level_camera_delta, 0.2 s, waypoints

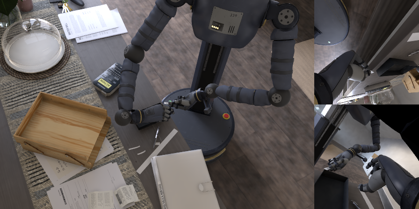R 132 1347 867, 64 75 17, 73 -66 19, 39, tips 15 8 125, 15 80 126, 6 43 75, -10 40 66, -22 39 59. L 161 1427 992, -100 4 3, -4 -100 -5, 0, tips 15 -41 123, 17 -50 125, 6 -46 62, -10 -43 56, -22 -42 51. Camera 1433, 5 82 57, 100 -7 0

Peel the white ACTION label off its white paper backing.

R499500500500500500476t500516500i500481500m500500500r500500500l500500500 L520500460509468494500t503487496i502513494m500501501r500500500l501501501
